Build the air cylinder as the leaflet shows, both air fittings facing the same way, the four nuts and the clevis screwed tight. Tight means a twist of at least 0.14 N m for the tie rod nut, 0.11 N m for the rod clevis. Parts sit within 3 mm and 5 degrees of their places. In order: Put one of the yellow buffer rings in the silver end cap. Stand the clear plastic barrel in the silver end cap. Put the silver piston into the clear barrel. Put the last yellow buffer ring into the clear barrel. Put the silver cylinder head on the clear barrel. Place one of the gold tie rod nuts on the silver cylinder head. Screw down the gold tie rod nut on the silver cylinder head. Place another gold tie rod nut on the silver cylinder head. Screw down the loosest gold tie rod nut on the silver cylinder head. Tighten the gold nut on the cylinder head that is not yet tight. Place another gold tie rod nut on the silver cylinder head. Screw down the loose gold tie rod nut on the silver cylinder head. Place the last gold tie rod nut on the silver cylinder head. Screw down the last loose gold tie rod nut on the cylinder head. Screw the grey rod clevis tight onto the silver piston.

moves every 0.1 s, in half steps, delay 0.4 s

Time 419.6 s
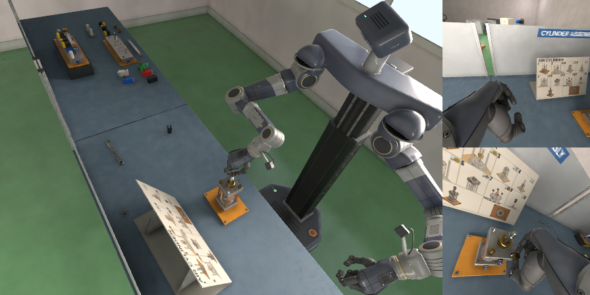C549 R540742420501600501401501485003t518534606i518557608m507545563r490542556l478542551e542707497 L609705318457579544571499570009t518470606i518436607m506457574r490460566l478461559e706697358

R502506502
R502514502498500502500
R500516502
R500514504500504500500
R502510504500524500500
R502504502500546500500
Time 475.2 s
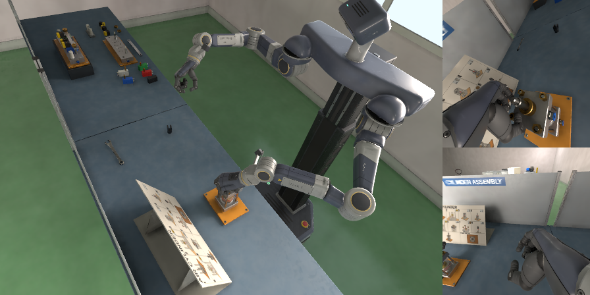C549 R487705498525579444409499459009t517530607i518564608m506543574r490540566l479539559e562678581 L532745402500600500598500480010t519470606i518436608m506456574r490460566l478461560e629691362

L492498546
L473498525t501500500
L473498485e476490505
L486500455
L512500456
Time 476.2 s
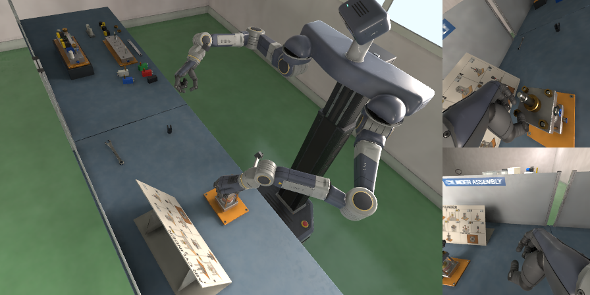C549 R487705498525579444409499459009t517530607i518564608m506543574r490540566l479539559e562678581 L533745398500600500598500480012t521473607i518436608m506456574r490460566l478461560e631691362

L479498481e484490503
L490498456
R504498496 L510498458
L525500473t496498499
L525500517
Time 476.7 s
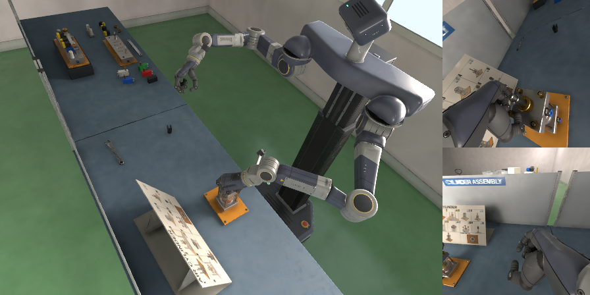C549 R487705497525579444409499459009t517530607i518564608m506543574r490540566l479539559e562678580 L534746403500600500598500480009t517470607i518436608m506456574r490460566l478461560e630692362

L516498543
L496498540
L479498517
L479500479
L488500453e502492496
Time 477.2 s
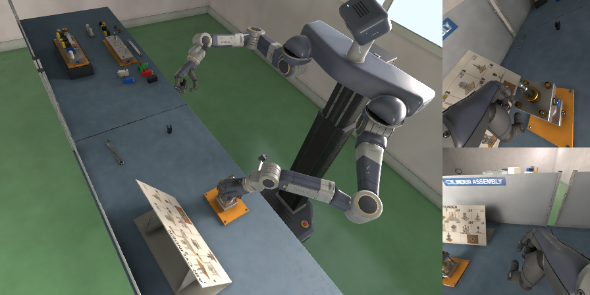C549 R487705497525579444409500458009t517530607i518564608m506543574r490540566l479539559e562678580 L536746398499600501598501480010t517470607i518435608m506456574r490460566l478461560e634691361

L510498458e516492491
L525498473
L527500517
L516500545
L496500542
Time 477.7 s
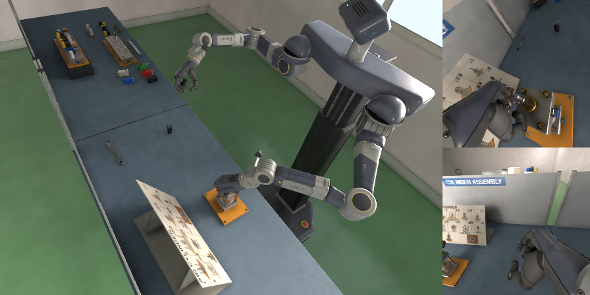C549 R487705498525579444409499459009t517530607i518564608m506543574r490540566l479539559e562678581 L533746400500600501598500479012t521473607i518436608m506456574r490460566l478461560e630691362

L479498517
L479498479
L488498453
L510498458e518494491
L525500473
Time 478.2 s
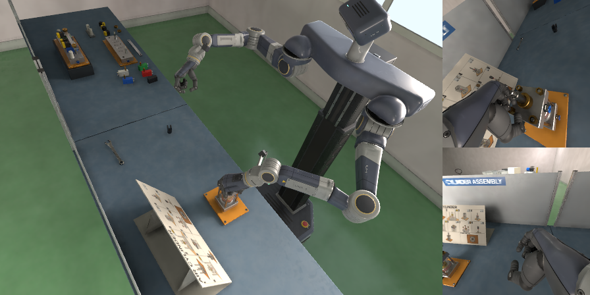C549 R487705497525579444409500459009t517530607i518564608m506543574r490540566l479539559e562678581 L536746403500600500598500480010t517470607i518436608m506456574r490460566l478461560e632692362

L527500517
L516498545
L496498542
L479498517
L477500479
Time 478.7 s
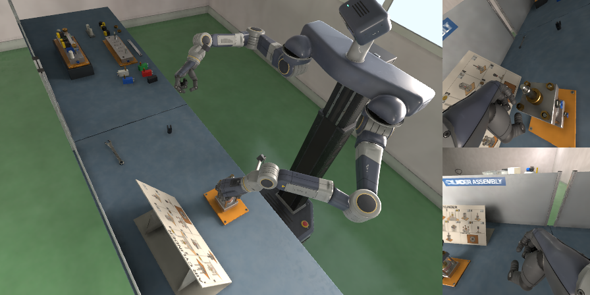C549 R487705497525579444409499459009t517530607i518564608m506543574r490540566l479539559e562678580 L534745396500600500598500480010t518471607i518436608m506456574r490460566l478461560e633691361

L488500455
L504498464e510494494
L511498478e512492493
L512500505t498497499
L509500516t500499500
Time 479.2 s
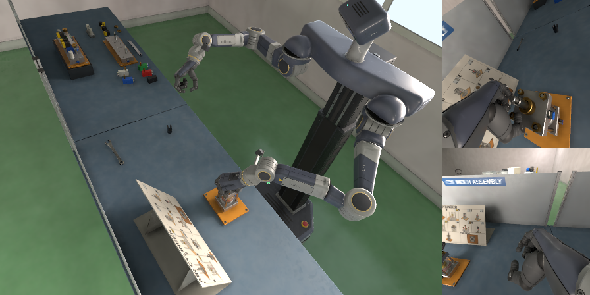C549 R487705498525579444409499459009t517530607i518564608m506543574r490540566l479539559e562678581 L533746402500600500598500480010t518470607i518436608m506456574r490460566l478461560e629691362

L507498514
L506498508
hold
hold
hold
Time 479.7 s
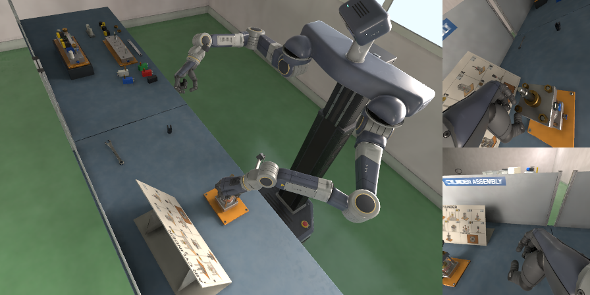C549 R486705497525579444409500459009t517530607i518564608m506543574r490540566l479539559e562678580 L534746399500600500598500480009t517470607i518436608m506456574r490460566l478461560e632691361

hold
hold
hold
hold
L502500498
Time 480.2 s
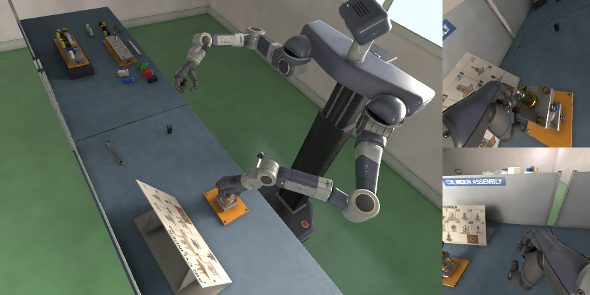C549 R487705497525579444409500459009t517530607i518564608m506543574r490540566l479539559e562678581 L534746400500600500598500480009t518470607i518436608m506456574r490460566l478461560e632691361

L502500496
L502500496
hold
L502500498
hold
Lt500498500i500503500
L502500500t500496500i501505500
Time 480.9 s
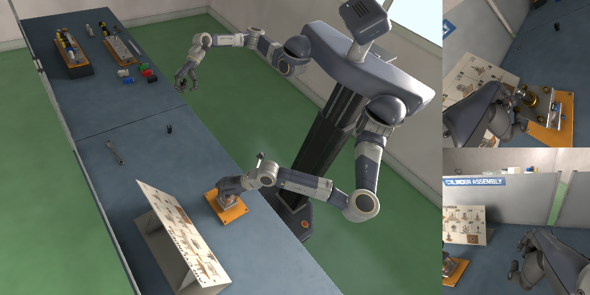C549 R487705497525579444409500459009t517530607i518564608m506543574r490540566l479539559e562678581 L534746399500600500598500480009t518470607i518436608m506456574r490460566l478461560e632691361

L502502498i501505500
Lt500500499i501505500
L502502500500502500500t500502499i500505500
L502500500500520500500i500505500
L502500502500542500500t501491496i502508495m500500499r500500499l500500499
L502500500500552500500t502478488i504519486m500500497r500500497l501500497
L504500502500556500500t504469479i506526476
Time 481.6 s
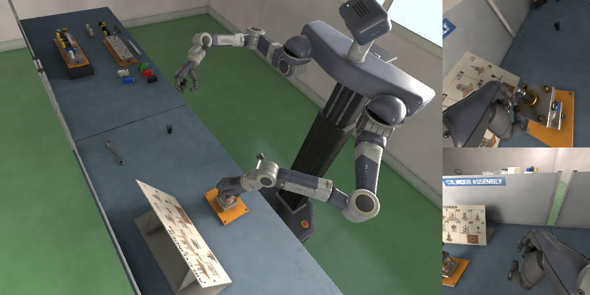C549 R487705497525579444409499459009t517530607i518564608m506543574r490540566l479539559e562678581 L534746399500600500598500479004t518468607i519442608m506456574r490460566l478461560e632691361

L504498502500558502500t505470478i506527475m500500497r500500497
L502500502500558502500t505468476i507529473m500500497r500500497l501500497
L502500502500556500500m500500497e459498518
L500500502500554500500m500500497r500500497
L500500502500538500500m500500497r500500497l500500498
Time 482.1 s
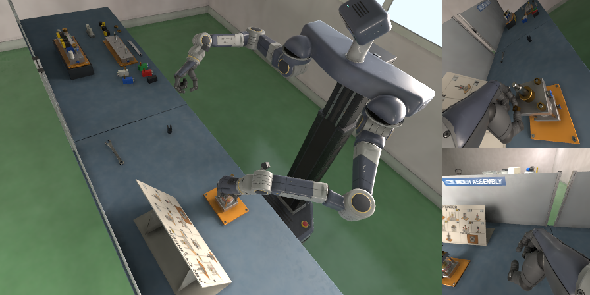C549 R487705497525579444409500459009t517530607i518564608m506543574r490540566l479539559e562678581 L534746399500600500581500442002t517466606i519443608m506456572r490460563l479461557e629692363

L500500502
Lm500500497r500499498l500499498
L500500502498500502500
Lm500500497r500499498
Lm500499498r499499499l500499499
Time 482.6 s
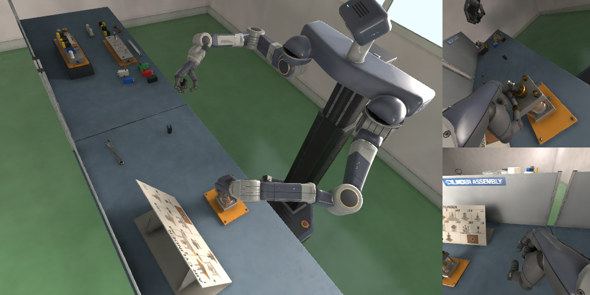C549 R487705497525579444409500459009t517530607i518564608m506543574r490540566l479539559e562678580 L534746399500600501549501413001t517465606i518442609m506456567r490460559l479461554e620693367

hold
hold
L500498502t503479486i505523484r500499499
Lt501494497i501506497r501500500
Lt500501500i500499500
Lt500502500i500497500r500501500
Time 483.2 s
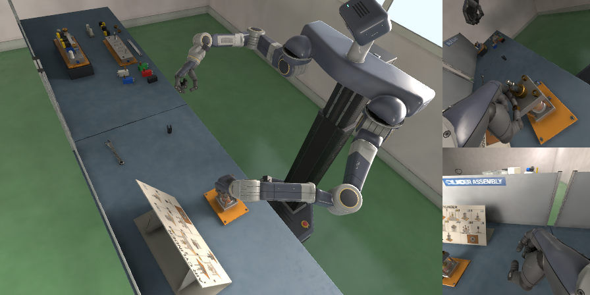C549 R487705497525579444409500459009t517530607i518564608m506543574r490540566l479539559e562678580 L534746399500600501548501412002t517465606i518442609m506455563r490459557l478459552e620693367

Lt500503500i500495500
Lt500505500i499494500m500501501r499500501l500501501
Lt500505499i499496499m500501505r500500504l501502503
Lm500502507l500501505
L502498498500490500500t500500499m500501507r500500506l500501504
L504498496500462500500t500498501m500500506e531498483
L506498496500436500500t500498501r500500504l500500502
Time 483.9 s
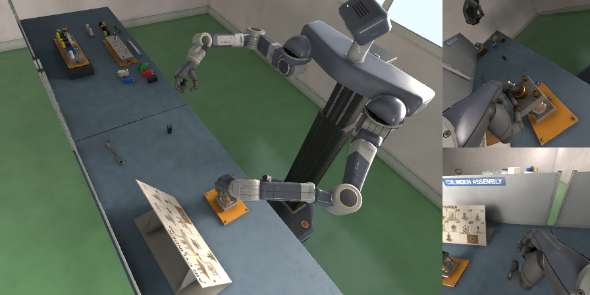C549 R487705497525579444409500459009t517530607i518564608m506543574r490540566l479539559e562678581 L534746400500600501548501413008t517469607i518438609m506455563r490460557l478459552e620693367

L506498498500426500500m500499503
L506498500500424500500r500500502l501500502
L504496500500424500500e522494489
L502496496502434500500e514510499
L499498484502462502500l500500501
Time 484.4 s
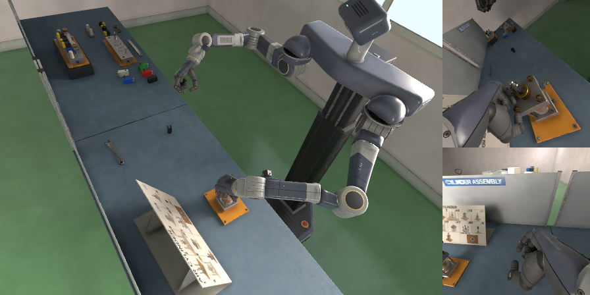C549 R486705497525579444409500459009t517530607i518564608m506543574r490540566l479539559e562678581 L534746399500600500570500428010t517471607i518436608m506457573r490460564l478461557e626692364

L501500476
L513500481
L522498499
L521498529
L510498544
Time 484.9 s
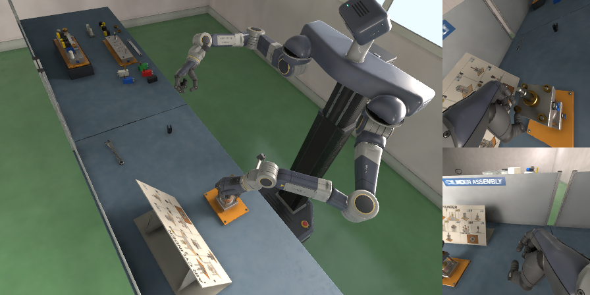C549 R487705497525579444409500459009t517530607i518564608m506543574r490540566l479539559e562678581 L534746398500600501598501479010t517470607i518435608m506456574r490460566l479461559e632693362

L486500543
L467500513i500503499
L473500475i500501500e478488503
L492500454500500500500
L514498455t497498499
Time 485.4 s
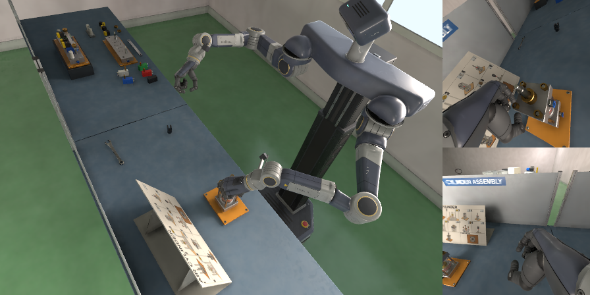C549 R487705497525579444409500459009t517530607i518564608m506543574r490540566l479539559e562678581 L537746400499600501598501480010t517470607i517434608m506456574r490460566l479461560e634694362

L529500471
L527500515t494497498
L514500543t499499500
L492496538
L479498511
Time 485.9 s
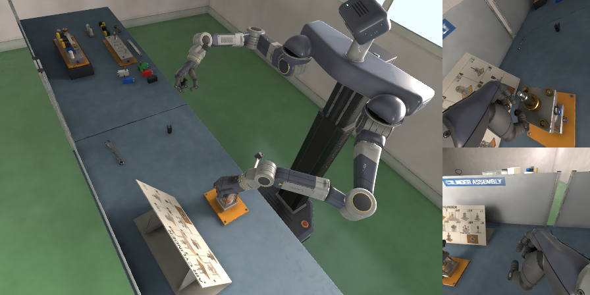C549 R487705498525579444409499459009t517530607i518564608m506543574r490540566l479539559e562678581 L533746397500600500598500480011t522472608i518436608m506456574r490460566l479461560e631693362

L479498473
L492498454e502490496
L512498456
L525500471t493499499
L525500519t495499499
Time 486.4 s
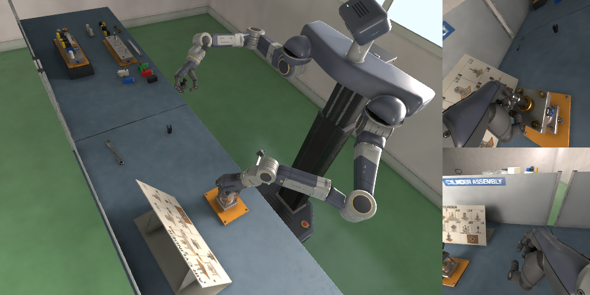C549 R487705497525579444409499459009t517530607i518564608m506543574r490540566l479539559e562678580 L534746402500600500598500480009t517470607i517436608m506456574r490460566l479461560e630694363

L512500543t499500499
L492498538
L479498511t501500500
L479498473
L490500456
